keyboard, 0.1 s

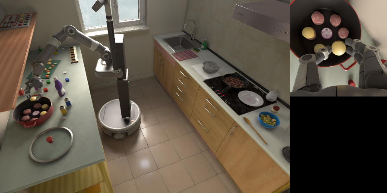R -950 992 1048, -30 86 -41, -93 -18 31, 42, tips 0 -33 176, 30 27 177, 0 33 178, -30 103 172. Base. Camera 1122, 0 68 73, 100 0 0

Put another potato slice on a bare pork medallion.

> d5 f2 s22 k1 q1 x15
